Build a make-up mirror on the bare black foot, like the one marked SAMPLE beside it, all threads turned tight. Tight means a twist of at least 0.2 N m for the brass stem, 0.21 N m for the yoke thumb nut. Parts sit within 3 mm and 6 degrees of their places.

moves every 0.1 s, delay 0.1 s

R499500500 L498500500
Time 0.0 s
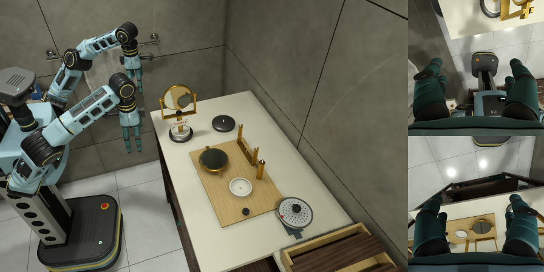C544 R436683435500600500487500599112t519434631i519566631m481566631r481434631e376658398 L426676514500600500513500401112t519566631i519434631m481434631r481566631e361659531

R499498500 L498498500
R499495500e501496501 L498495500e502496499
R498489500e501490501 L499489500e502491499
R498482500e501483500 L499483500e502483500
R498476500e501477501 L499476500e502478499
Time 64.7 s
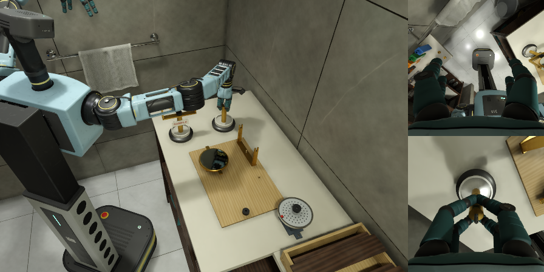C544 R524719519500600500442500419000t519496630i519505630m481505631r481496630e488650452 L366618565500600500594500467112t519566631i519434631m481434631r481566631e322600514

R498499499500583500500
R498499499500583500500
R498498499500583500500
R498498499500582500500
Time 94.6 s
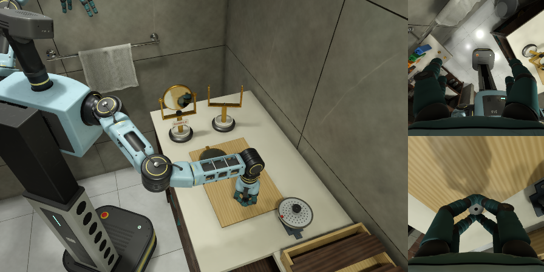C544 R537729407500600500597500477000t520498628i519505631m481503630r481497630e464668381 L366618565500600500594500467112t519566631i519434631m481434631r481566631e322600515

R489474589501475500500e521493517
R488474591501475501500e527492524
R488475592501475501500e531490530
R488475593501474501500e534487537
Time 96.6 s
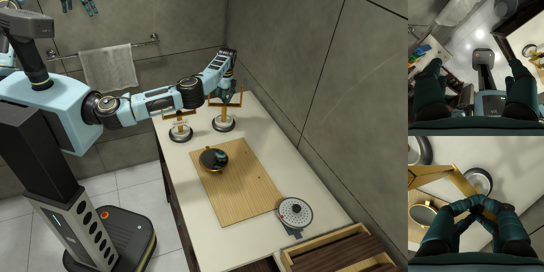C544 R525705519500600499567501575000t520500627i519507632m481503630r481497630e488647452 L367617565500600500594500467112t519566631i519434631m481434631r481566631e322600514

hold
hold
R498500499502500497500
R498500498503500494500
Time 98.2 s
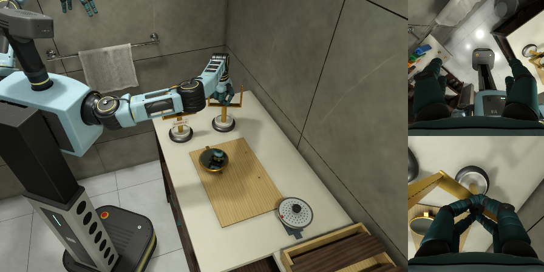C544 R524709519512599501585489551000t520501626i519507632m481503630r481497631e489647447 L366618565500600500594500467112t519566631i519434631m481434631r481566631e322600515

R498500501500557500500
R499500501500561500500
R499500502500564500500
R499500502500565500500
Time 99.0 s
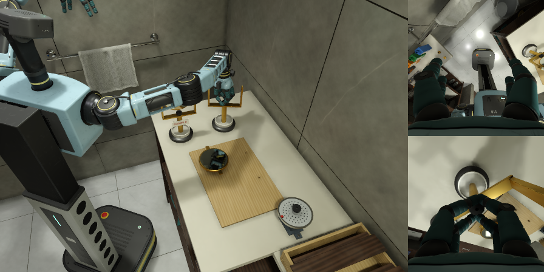C544 R524709519504599489571489431000t520501626i519507632m481503630r481497631e486647458 L366618565500600500594500467112t519566631i519434631m481434631r481566631e322600514

R500500500500552500500
R500500500499544500500
R499500500500531500500
R499500500
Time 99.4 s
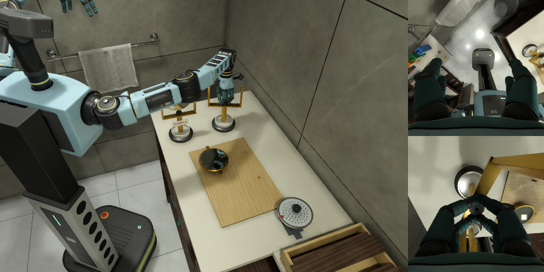C544 R524709519498599488527489404000t520501626i519507632m481503630r481497631e484648461 L366618565500600500594500467112t519566631i519434631m481434631r481566631e322600514

hold
hold
hold
hold
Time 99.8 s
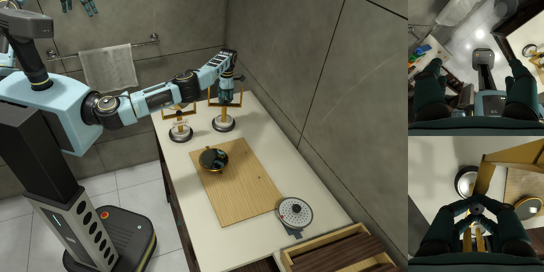C544 R524709519497599488523489403000t520501626i519507632m481503630r481497631e484648461 L366618565500600500594500467112t519566631i519434631m481434631r481566631e322600514

R499500500500497500500t499515491i500463471m500469475r500532474
R499500500500493500500t499503498i500479486m500484489r500517488
R499500500500481500500t499488503i500501496m500506499r500495498
R498499500500468500500t499482505i500511500m500514502r500487501
R498499500502450500500t499483505i500512501m500516503r500484502
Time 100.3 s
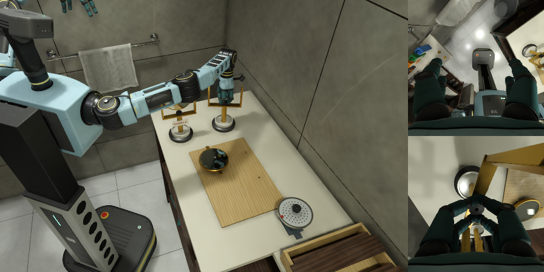C544 R524709519499599488537489408001t519492629i519509630m481505629r481494629e484648461 L366618565500600500594500467112t519566631i519434631m481434631r481566631e322600514

R499497499505434501500t499488503i500511501m500517503r500485502
R499497497506424503500t500497501i500505500m500513502r500494501
R500497496507419504500i500501500r500499500e507497479
R499497497506418505500m500499500
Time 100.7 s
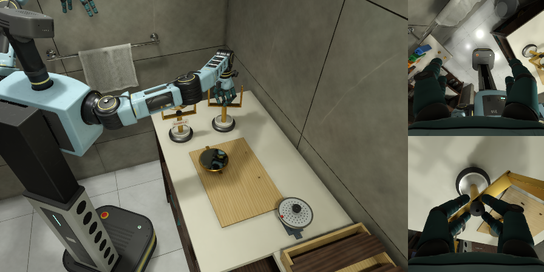C544 R525709519504600494590494457020t519482632i519518631m481522632r481481631e487647454 L367618565500600500594500467112t519566631i519434631m481434631r481566631e322600514

R499497498504418506500m500496499
R499498499502417505500m500495499r500501500
R499498499501421503500
R499499499500442501500
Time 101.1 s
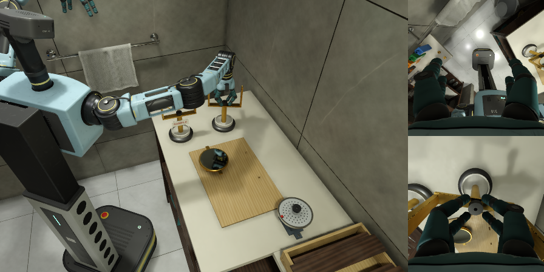C544 R525708519500600500591500543019t519483632i519517631m481518631r481482631e488648452 L366618565500600500594500467112t519566631i519434631m481434631r481566631e322600514

R499499499500466500500m500499500
hold
R498499499
hold
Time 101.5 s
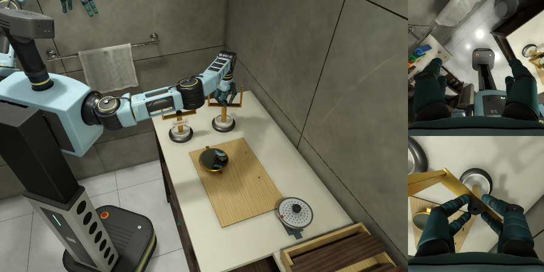C544 R525708519500600500574500567019t519483632i519517631m481517631r481483631e488648452 L366618565500600500594500467112t519566631i519434631m481434631r481566631e322600514

R498499499
Rt500506499i500495500m500495500r500505500
R498499499500502500500
R498499499500504500500t500506500i500495500r500505500
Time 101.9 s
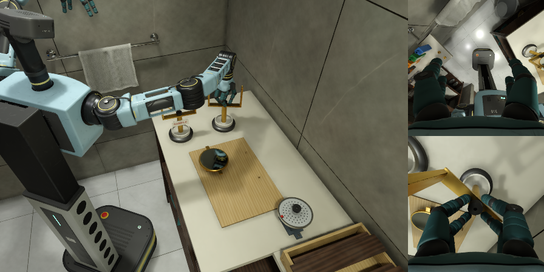C544 R525709519500600500574500567012t519487631i519514631m481514631r481486631e488648452 L366618565500600500594500467112t519566631i519434631m481434631r481566631e322600514

R498499499500506500500t500505500i500495500m500495500r500505500
R498499499500506500500t500505500i500495500m500495500r500505500
R498499499500507500500t500505500i500495500m500495500r500505500
R498499499500510500500t500505500i500495500m500498500r500505500
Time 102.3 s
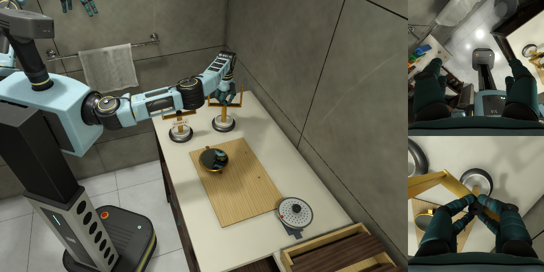C544 R524709519500600500578500562001t519492631i519509631m481510631r481490631e488648452 L366618565500600500594500467112t519566631i519434631m481434631r481566631e322600514

R498499499500518500500t500501499i500498499m500498499r500502499
R498499499500529500500t500510495i500484492m500483492r500516492
R498499499500546500500t500519488i500471481m500470481r500529481
R499498499500561500500t500526483i500463471m500463472r500536472
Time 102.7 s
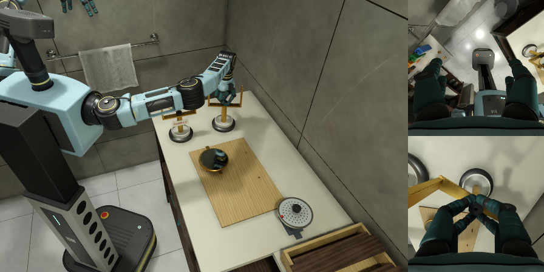C544 R525709519500600500595501531000t519497629i519503629m481503628r481497629e488648452 L367618565500600500594500467112t519566631i519434631m481434631r481566631e322600514

R498497499500573500500t499522485i500467473m500468474e499496503
R498497499500578499500m500469475r500532474
R498497499500580499500
R498498499500580499500
